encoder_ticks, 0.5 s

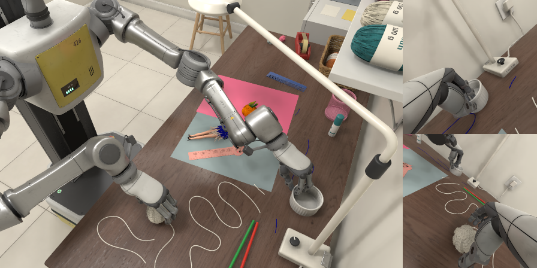R joints 54 67 -56 131 45 -80 74, 602 -234 53, 0 0 -100, 100 3 0, 83, tips 11 1 134, 25 101 135, 6 101 135, -11 101 131. L joints 75 14 -56 44 37 -45 39, 930 16 44, 27 -6 -96, -94 22 -28, 1, tips 17 -41 134, 26 -58 135, 7 -59 135, -11 -46 60. Torso joints 524. Camera 904 -530 833, -31 58 -76, 88 48 0
2660,2812,1416,3543,2564,1134,2888,83,11,1,134,25,101,135,6,101,135,-11,101,131,2905,2211,1416,2546,2466,1538,2496,1,17,-41,134,26,-58,135,7,-59,135,-11,-46,60,524

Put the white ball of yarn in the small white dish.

2656,2809,1413,3541,2557,1137,2888,75,12,6,134,25,95,135,6,96,135,-11,97,131,2905,2210,1416,2545,2466,1539,2495,0,17,-44,133,26,-57,134,7,-58,134,-11,-46,61,524
